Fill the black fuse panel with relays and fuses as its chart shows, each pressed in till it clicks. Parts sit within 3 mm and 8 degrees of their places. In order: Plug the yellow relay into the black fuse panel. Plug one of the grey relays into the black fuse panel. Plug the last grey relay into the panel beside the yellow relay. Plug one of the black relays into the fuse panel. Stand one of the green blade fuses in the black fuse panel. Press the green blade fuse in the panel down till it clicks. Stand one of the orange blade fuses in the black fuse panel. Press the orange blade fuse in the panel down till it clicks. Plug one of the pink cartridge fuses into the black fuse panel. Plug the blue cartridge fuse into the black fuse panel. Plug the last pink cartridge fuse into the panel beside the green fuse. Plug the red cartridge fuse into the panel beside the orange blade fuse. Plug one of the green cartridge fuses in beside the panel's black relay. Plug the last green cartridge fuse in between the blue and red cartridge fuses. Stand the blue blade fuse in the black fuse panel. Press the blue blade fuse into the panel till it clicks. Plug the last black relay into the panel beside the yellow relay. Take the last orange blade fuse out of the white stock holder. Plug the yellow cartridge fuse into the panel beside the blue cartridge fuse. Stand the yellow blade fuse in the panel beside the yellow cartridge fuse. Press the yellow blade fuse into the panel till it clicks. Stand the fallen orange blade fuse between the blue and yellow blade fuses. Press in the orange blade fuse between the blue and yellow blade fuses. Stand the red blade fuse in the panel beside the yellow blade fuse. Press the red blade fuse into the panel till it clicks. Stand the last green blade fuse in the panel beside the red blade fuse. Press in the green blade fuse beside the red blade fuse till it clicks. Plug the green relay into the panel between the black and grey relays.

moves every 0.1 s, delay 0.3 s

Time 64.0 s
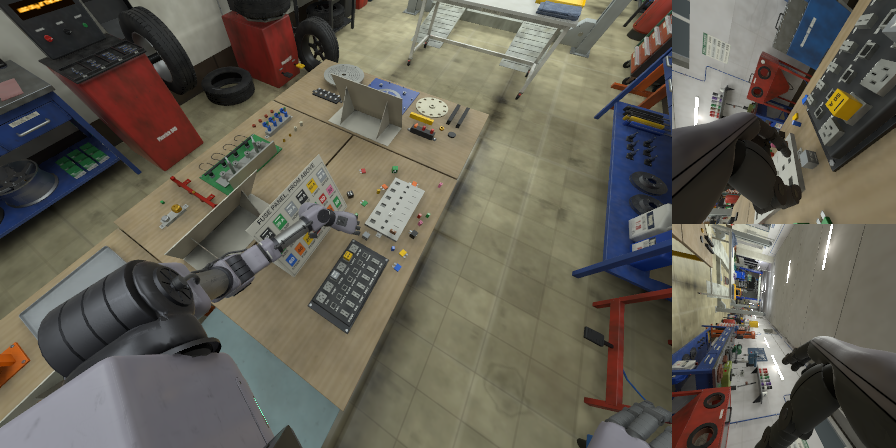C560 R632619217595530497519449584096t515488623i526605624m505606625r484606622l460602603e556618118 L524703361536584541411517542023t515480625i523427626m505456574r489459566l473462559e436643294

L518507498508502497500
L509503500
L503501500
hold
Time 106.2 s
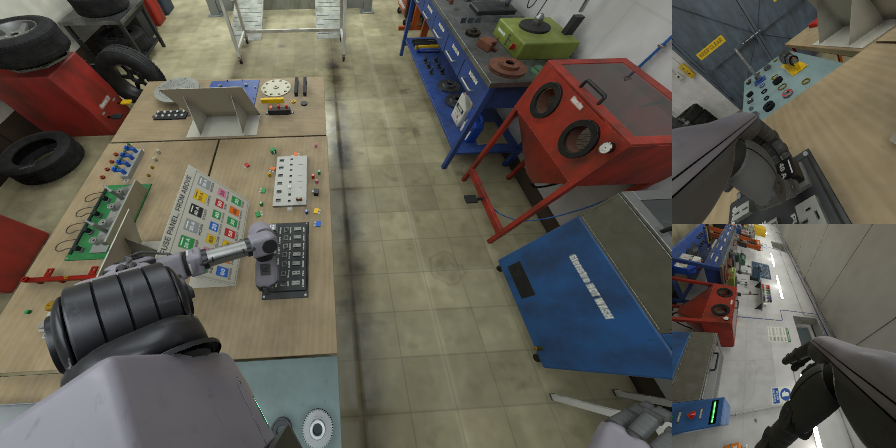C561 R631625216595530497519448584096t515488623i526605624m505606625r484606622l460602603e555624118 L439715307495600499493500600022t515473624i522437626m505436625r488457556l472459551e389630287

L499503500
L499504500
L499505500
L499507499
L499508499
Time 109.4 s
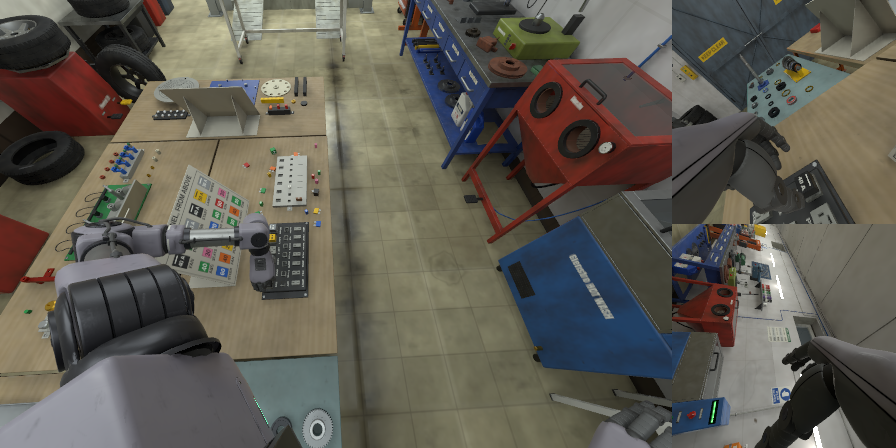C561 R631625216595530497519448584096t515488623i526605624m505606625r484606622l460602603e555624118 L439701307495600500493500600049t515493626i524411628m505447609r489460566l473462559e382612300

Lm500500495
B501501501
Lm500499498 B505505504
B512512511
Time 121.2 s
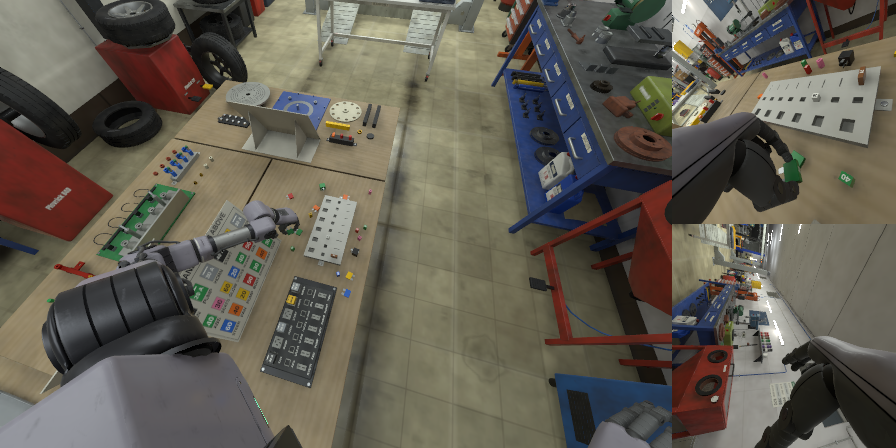C561 R627625217595530497519448584096t515488623i526605624m505606625r484606622l460602603e552623119 L451715364491600496425490434014t514475624i522437625m505455563r488457556l472459551e390630293

L496504509503482497500
L496505509503482497500
L496507508503481497500
L496509508502482497500
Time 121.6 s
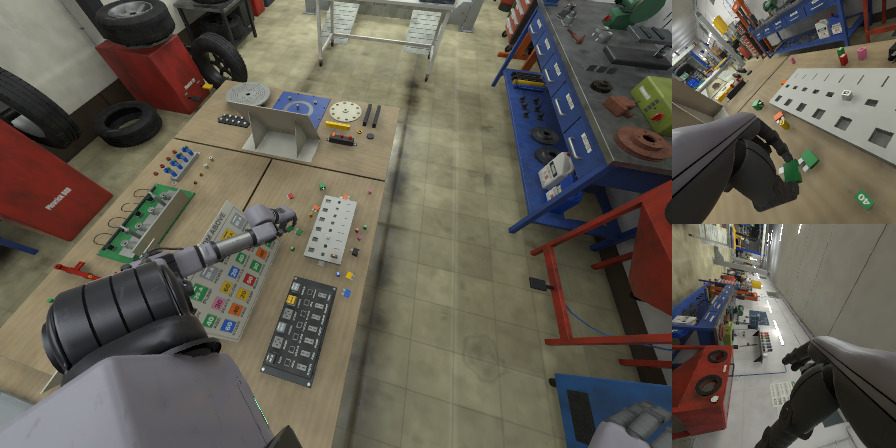C561 R627625217595530497519448584096t515488623i526605624m505606625r484606622l460602603e552623119 L449716368496600496445495416014t514475624i522437625m505455563r488457556l472459551e392633290

L496512508502483497500
L496515507502485498500
L498517503502491499500
L499517501
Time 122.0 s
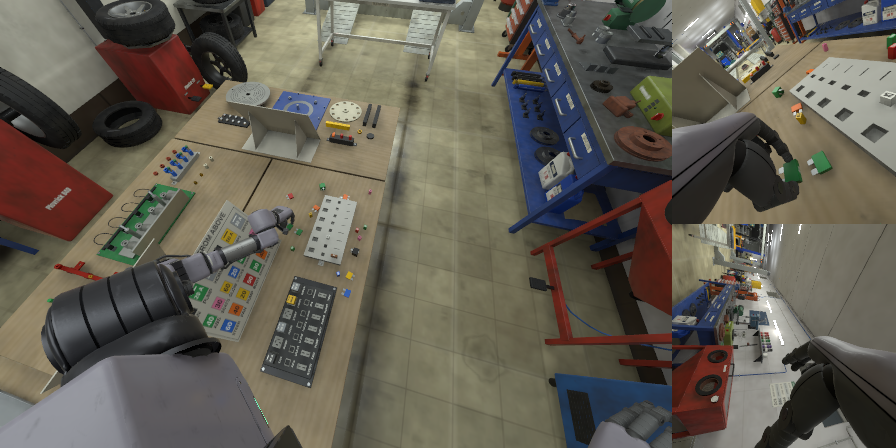C561 R627625217595530497519449584096t515488623i526605624m505606625r484606622l460602603e552623119 L448719371501600499469499405014t514475624i522437625m505455563r488457556l472459551e396637287

L500514500
L500511500
L501506500
hold
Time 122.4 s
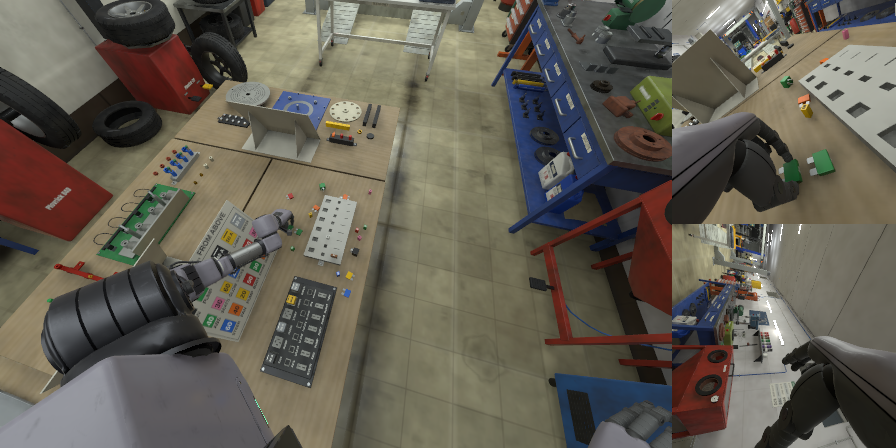C561 R627625217595530497519449584096t515488623i526605624m505606625r484606622l460602603e552624119 L447726373503600501480502402014t514475624i522437625m505455563r488457556l472459551e402642285

L499500500
hold
hold
hold
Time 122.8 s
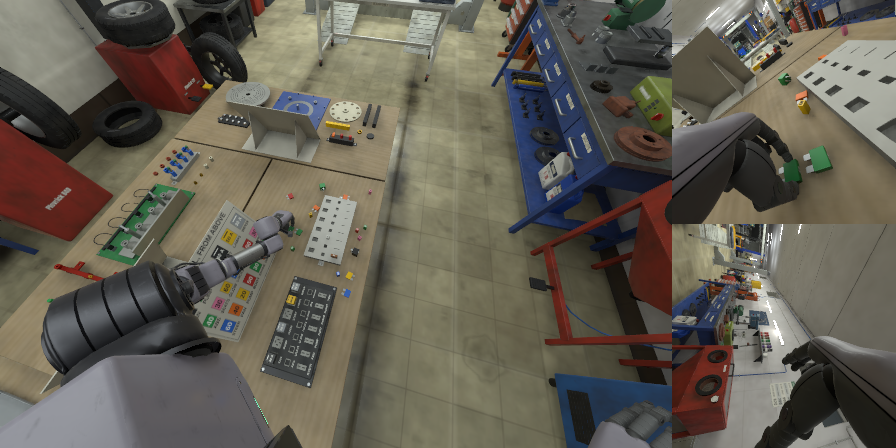C561 R627625217595530497519448584096t515488623i526605624m505606625r484606622l460602603e552624119 L447728373503600501479502402014t514475624i522437625m505455563r488457556l472459551e405643285

hold
Lt502493499i500507498
Lt500499500i500501500
Lt500501500i500499500
hold
Lt500501500i500500499
Lt500501500i500499500
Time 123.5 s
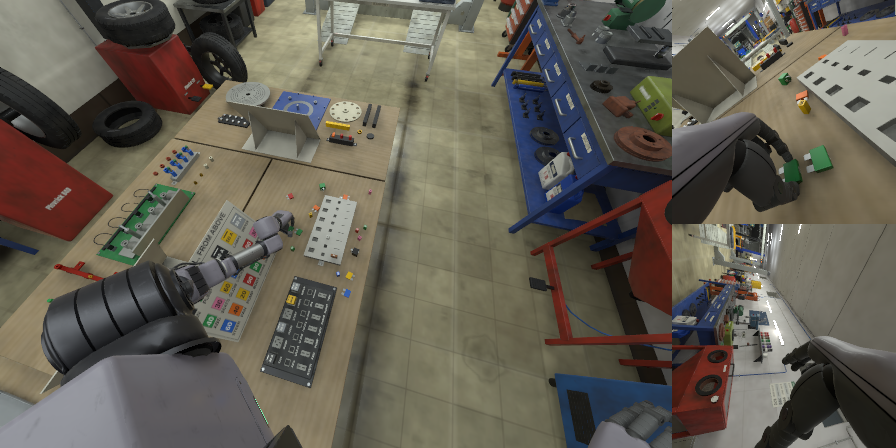C561 R627625217595530497519448584096t515488623i526605624m505606625r484606622l460602603e552623119 L447728373503600501479502402016t514476624i522436626m505455563r488457556l472459551e405643285

Lt500505500i500495500m500500501
Lt501507500i501491500m500501505r500502504l500502504
Lt501507500i501493500m500502507r500503507l500501504
Lt501505500i500497500m500501507r500503507l500501504
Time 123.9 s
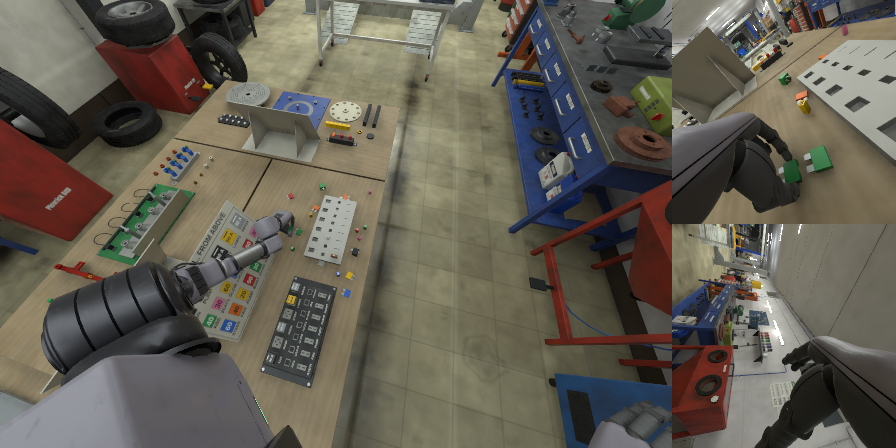C561 R627625217595530497519448584096t515488623i526605624m505606625r484606622l460602603e552623119 L447728373503600501479502402018t514477624i522434626m505455563r488457556l472459551e405643285

Lm500500506r500501505l500501504
Lr500500503l500501504
Ll500501503
L500499500t500499500r500500501l500501502
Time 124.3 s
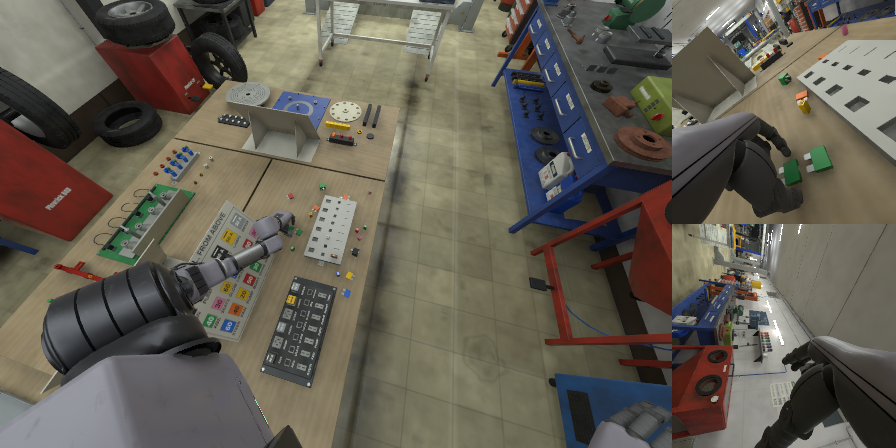C561 R627625217595530497519448584096t515488623i526605624m505606625r484606622l460602603e552623119 L447728373503600501479502402027t515484624i523427626m505457571r489460563l473461555e405643285

L500493501
L500483501500499500500t500497500m500500501
L500478500501500503500t500497500
L502480499503500508500t500497500
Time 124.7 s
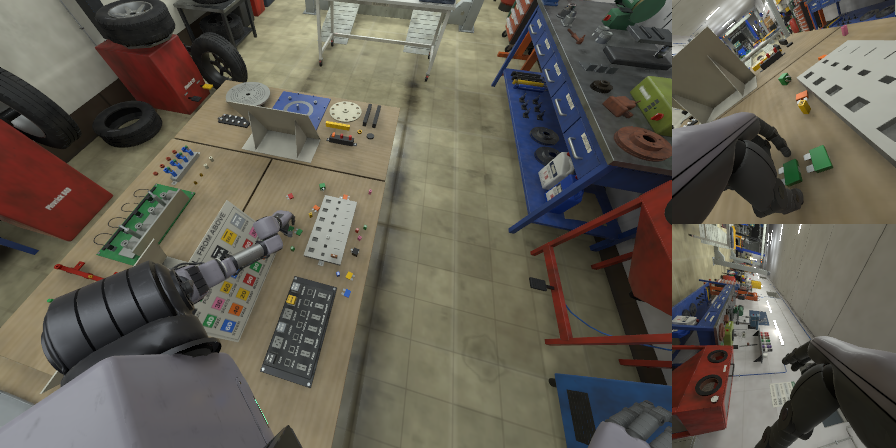C561 R627625217595530497519448584096t515488623i526605624m505606625r484606622l460602603e552623119 L447728373503600501479502402028t515485624i523427626m505457574r489460566l473462559e405643285

L504486499505501512500
L505492499507501514500
L504495499508500516500t500499500
L504498498508500517500
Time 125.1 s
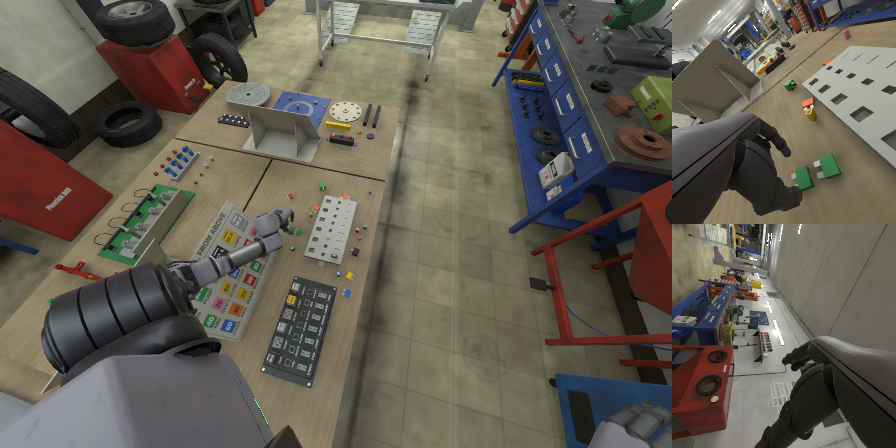C561 R627625217595530497519448584096t515488623i526605624m505606625r484606622l460602603e552623118 L447720373495600504480503402025t515482624i523427626m505457574r489460566l473463559e400641285

L504499498507500517500
L504499498507500517500
L504498498507500516500
L504499497507501516500
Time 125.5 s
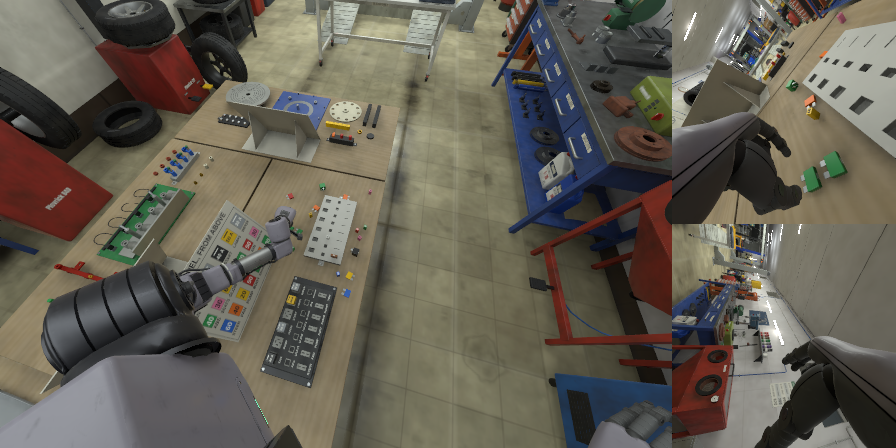C561 R627625217595530497519448584096t515488623i526605624m505606625r484606622l460602603e552624119 L448717373473595515477509403024t515481624i523427626m505457574r489460566l473463559e407645281

L504499497507501517500
L504499498507500516500
L503499498506500514500
L502499498504500510500
